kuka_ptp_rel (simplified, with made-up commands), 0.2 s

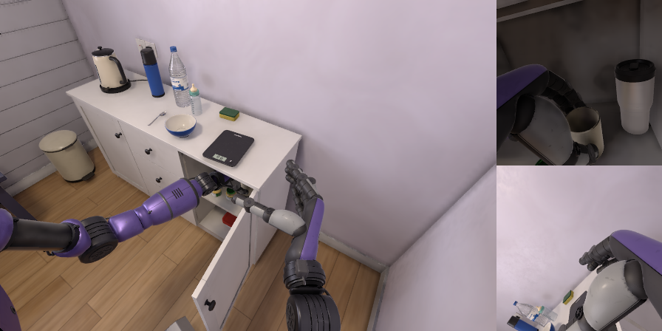R joints 20 12 -33 118 32 -33 81, 692 113 598, 8 100 0, 100 -8 0, 168, tips 26 -19 216, 37 182 218, 7 183 219, -22 184 213, -49 181 180. L joints 23 13 -5 65 -7 -27 56, 963 482 76, 47 -22 -86, -77 -58 -27, 73, tips 27 -33 218, 41 -134 219, 11 -130 219, -17 -71 106, -37 -70 96. Torso joints 416. Camera 334 -175 1121, 49 51 -70, 73 -69 2

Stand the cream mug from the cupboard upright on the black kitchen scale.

L: GRIP(58.8)
L: SET_ring({ring_x -0.8, ring_y -0.5, ring_z -3.3})
L: SET_little({little_x -0.9, little_y -0.7, little_z -2.9})
